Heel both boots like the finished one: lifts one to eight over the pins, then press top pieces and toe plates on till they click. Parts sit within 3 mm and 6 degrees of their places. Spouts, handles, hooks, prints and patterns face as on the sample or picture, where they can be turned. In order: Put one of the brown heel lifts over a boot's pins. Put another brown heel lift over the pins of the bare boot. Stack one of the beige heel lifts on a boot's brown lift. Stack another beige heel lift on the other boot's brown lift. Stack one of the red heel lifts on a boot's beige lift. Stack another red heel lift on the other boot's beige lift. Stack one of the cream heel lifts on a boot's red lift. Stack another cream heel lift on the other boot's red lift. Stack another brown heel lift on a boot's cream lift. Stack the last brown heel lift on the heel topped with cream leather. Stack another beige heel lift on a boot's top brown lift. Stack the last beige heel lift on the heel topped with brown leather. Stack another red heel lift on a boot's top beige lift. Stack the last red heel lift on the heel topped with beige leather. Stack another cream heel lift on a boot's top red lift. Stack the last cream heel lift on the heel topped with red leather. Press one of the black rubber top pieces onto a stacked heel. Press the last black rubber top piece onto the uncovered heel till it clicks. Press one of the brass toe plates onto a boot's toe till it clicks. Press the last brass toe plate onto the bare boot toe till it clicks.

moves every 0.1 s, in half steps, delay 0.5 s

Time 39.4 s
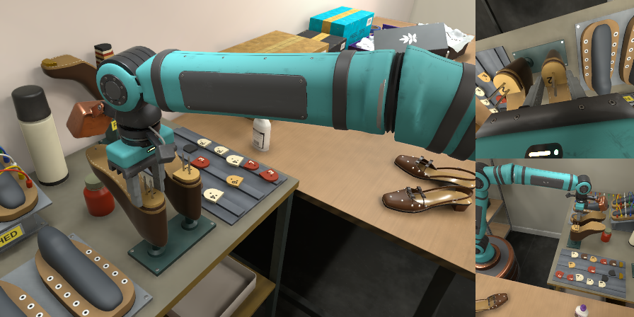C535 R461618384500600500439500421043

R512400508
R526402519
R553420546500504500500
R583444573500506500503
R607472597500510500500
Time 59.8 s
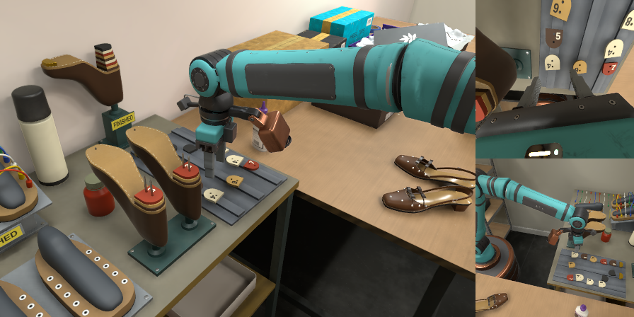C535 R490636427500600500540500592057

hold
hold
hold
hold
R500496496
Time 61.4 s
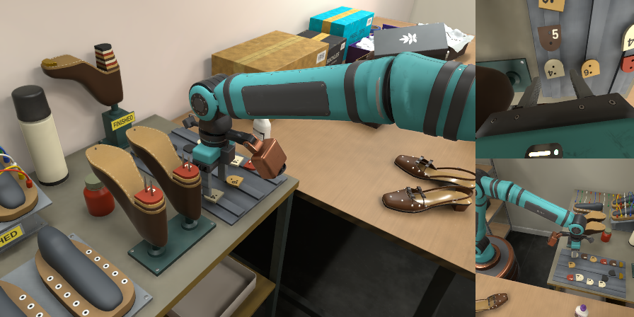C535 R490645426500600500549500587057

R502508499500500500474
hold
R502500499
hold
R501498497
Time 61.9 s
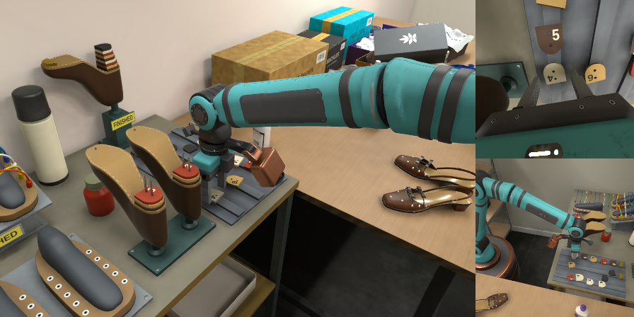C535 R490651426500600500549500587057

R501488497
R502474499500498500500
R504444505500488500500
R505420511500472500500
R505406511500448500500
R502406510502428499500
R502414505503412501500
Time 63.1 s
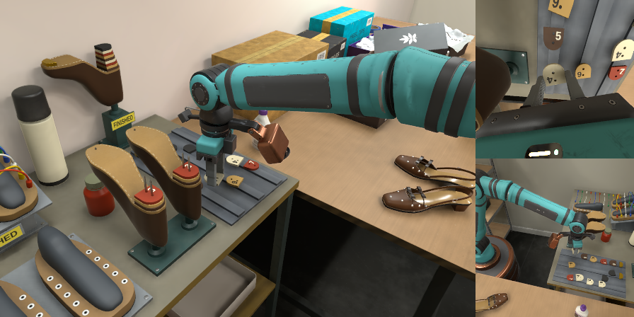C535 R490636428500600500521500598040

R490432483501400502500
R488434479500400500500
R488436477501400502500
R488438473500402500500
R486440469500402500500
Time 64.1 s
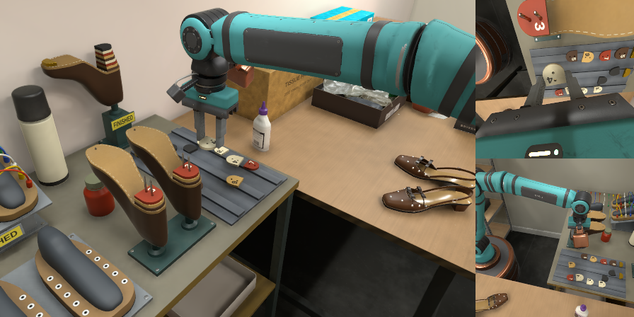C535 R487611424500600500411500545040

R472466447500404500500
R470476441500410500500
R471500440498424501500
R473524444498440501500
R483538462498462501500
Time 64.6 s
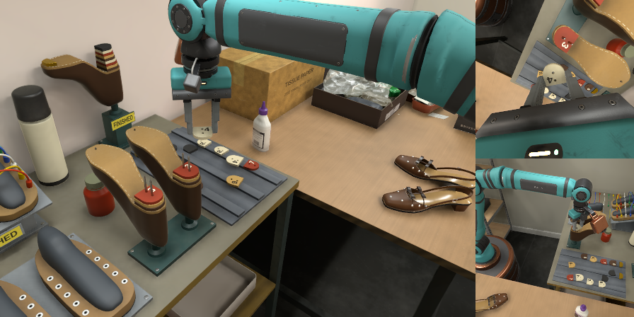C535 R483600417500600500402500478040

R489536476500478500500
R498524490
hold
hold
hold
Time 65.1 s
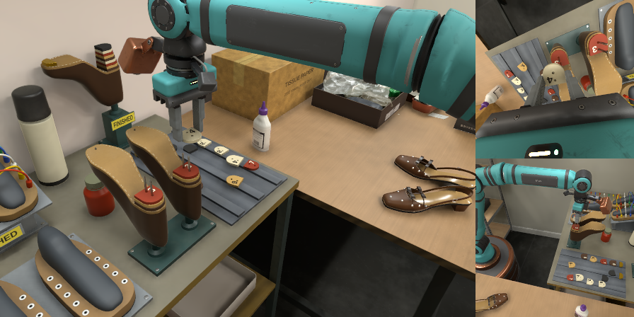C535 R477598406500600500431500427040

hold
R501504497
R501512497
R501524497
R502532499
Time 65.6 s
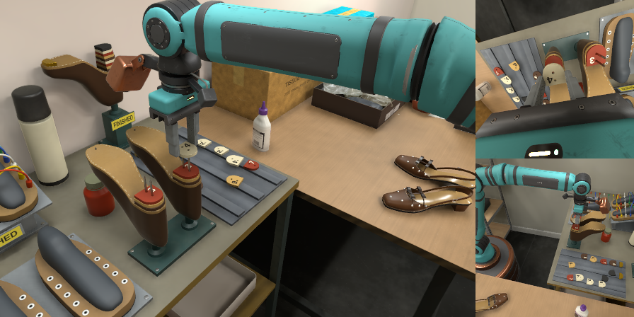C535 R476603403500600500439500421040

R502542499
R501548497
R501540497
R501528497
R501514497
hold
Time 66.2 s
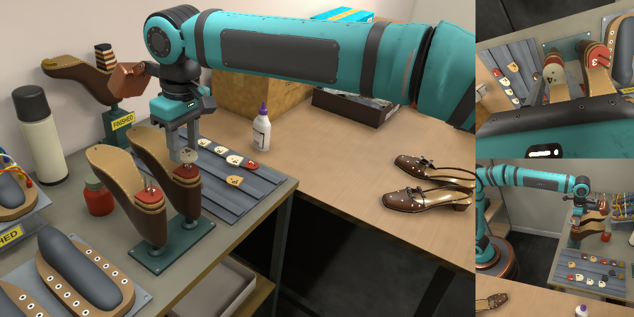C535 R476607403500600500439500421040

hold
hold
R502498499500500500513
R502494499
R501484497
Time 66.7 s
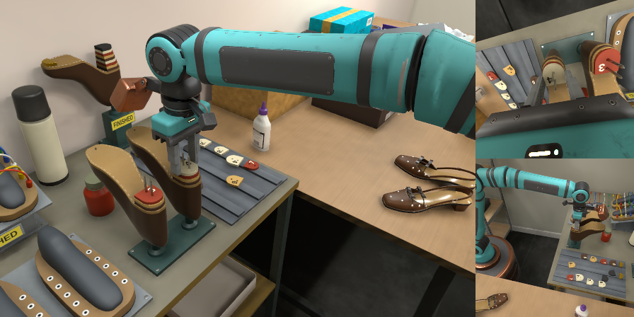C535 R476614403500600500439500421040

R501466497
R502438499
R503416503500502500500
R512412523500512500500
R522426545500526500500
R533456570500550500500
R538484586500572500503
R542506589500590500500
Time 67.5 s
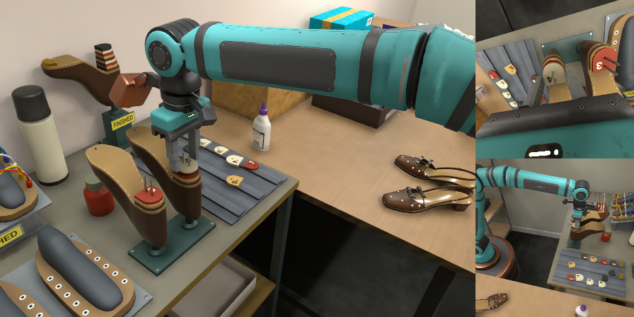C535 R476611403500600500439500421052

R540518585500600500500
R538524580500604500500
R535528574502604499500
R534534572502604499500
R533538570502604499500
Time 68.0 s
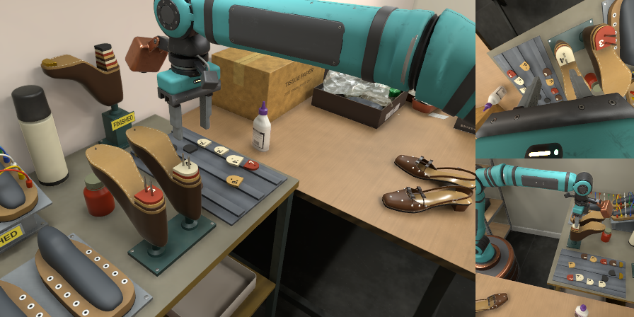C535 R480598413500600500423500437056

R533540569502604499500
R532542567500604500500
R531546565500604500500
R531550565500604500500
R530552563499604498500
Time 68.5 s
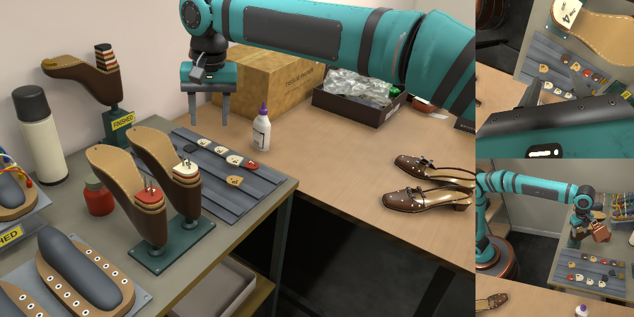C535 R488603429500600500400500503056

R529554561501606497500
R528556558502606499500
R526560554502604499500
R525568552500604500500
R525578550500602500500
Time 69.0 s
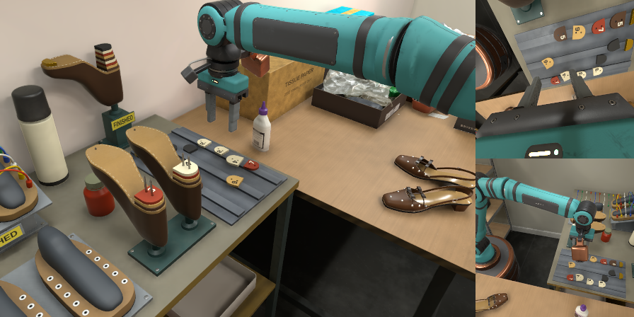C535 R494614445499600500433500574056

R523590547500590500500
R520594539500572500500
R513584525500546500500
R508562514500526500500
R504534505
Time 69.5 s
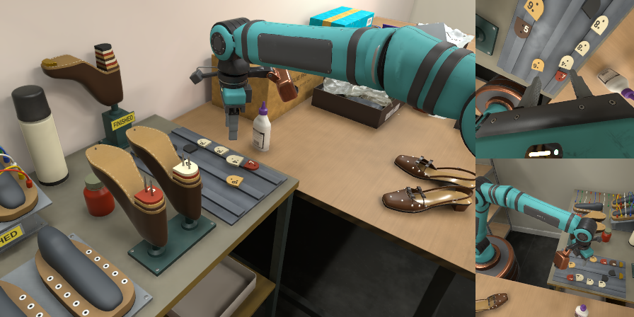C535 R499625456500600500492500600056

hold
hold
hold
hold
R501502497
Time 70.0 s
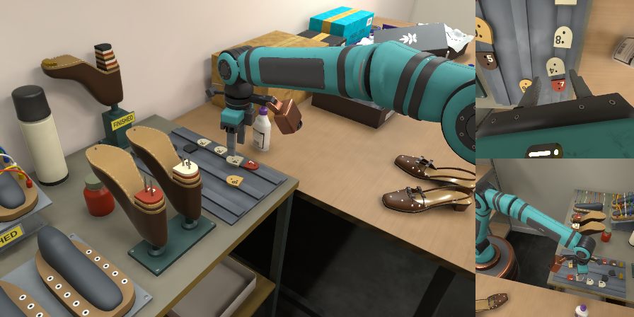C535 R502642463500600500539500592056

R501510497
R501522497
R501532497
R501532497
R501526497
R501516497
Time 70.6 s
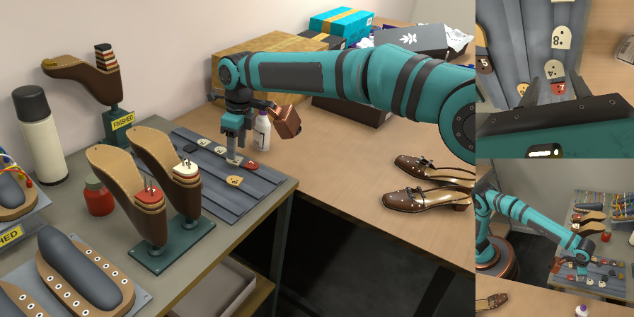C535 R503645463500600500540500591056

R502508499500500500475
hold
hold
hold
R501496497
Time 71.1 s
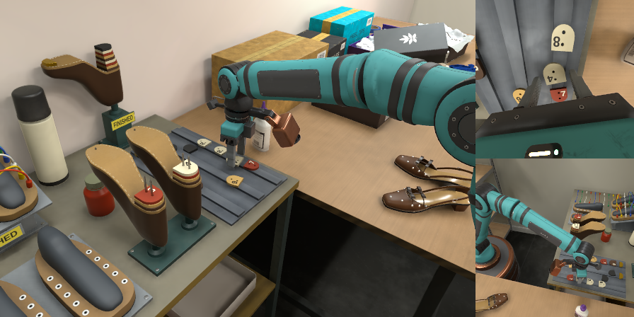C535 R503651463500600500540500591056

R501486497
R501470497
R498440495502494499500
R494410487502486499500
R486382469500464500500
R479366452500442500500
R471370439500420500500
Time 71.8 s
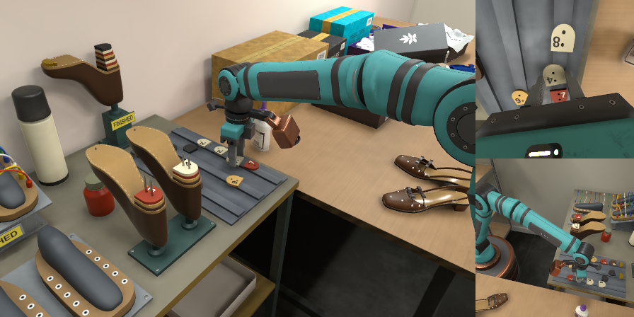C535 R503651463500600499540500591040

R466384432501408502500
R463402427501402502500
R462412425500400500500
R462418419500400500500
R461422417500398500500
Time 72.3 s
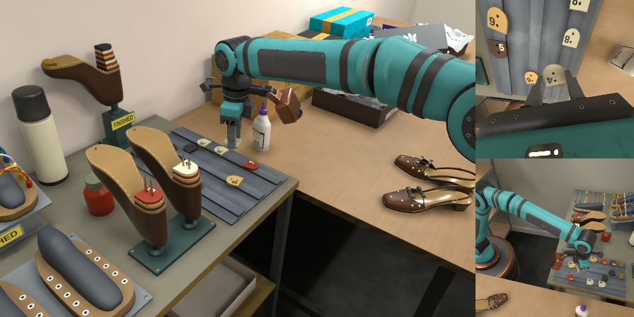C535 R500632459500600500520500598040

R457430414500398500500
R456432410498398501500
R455436408500400500500
R454442407498400501500
R453448405500400500500
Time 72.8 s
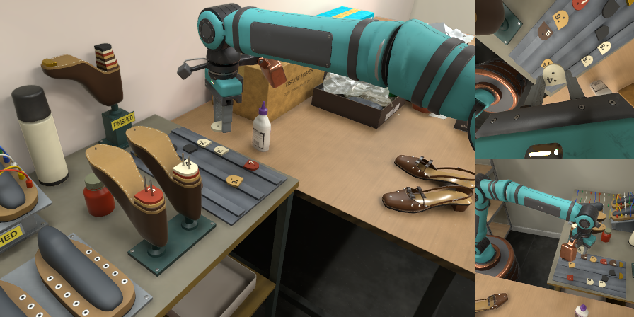C535 R493613444500600500454500589040

R452450401498398501500
R451456399499398503500
R451460399499398503500
R450468397499400503500
R448476392500400500500
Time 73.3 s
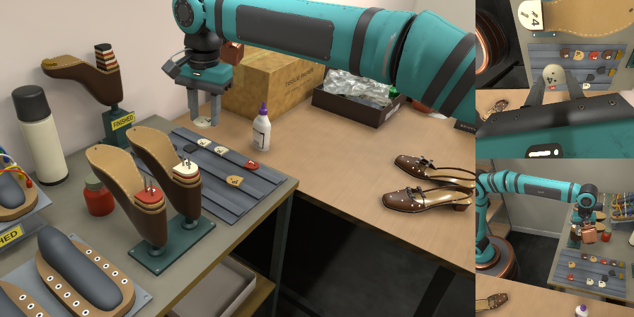C535 R483601427501600500407501537040

R442490384500402500500
R439506378500408500500
R447532390498428501500
R458554411498450501500
R475560443498472501500
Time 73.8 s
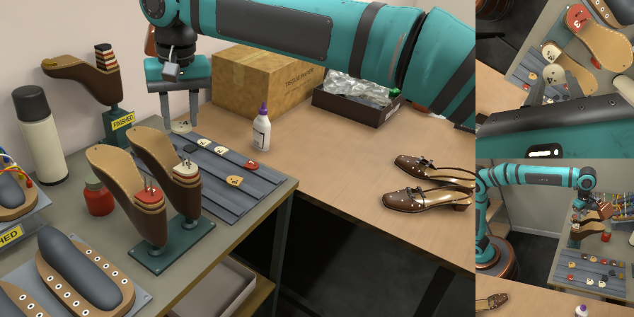C535 R473593407500600500406500467040

R486550469
R495530489
hold
hold
R502498499
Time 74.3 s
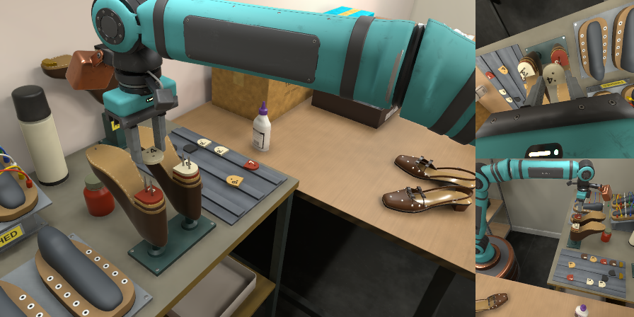C535 R462598386500600500436501423040

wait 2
R502498499500498500500
hold
R502504499
R502512499
R502524499
R502532499
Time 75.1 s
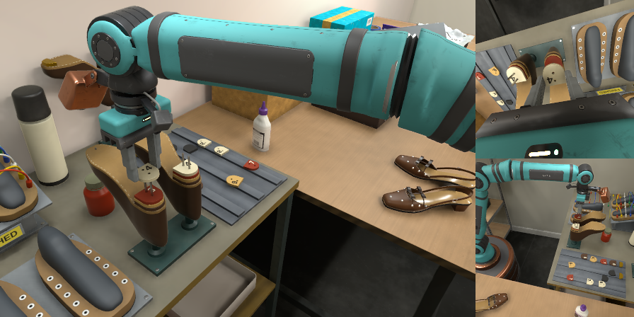C535 R461603384500600500439500421040

R502542499
R501548497
R502542499
R502530499
R502516499
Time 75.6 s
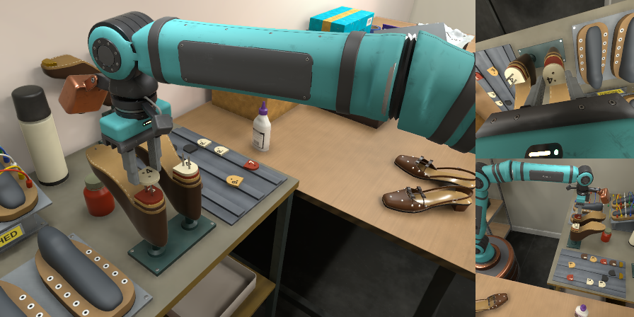C535 R461606384500600500439500421040

hold
hold
hold
R501498497500500500513
R501494497
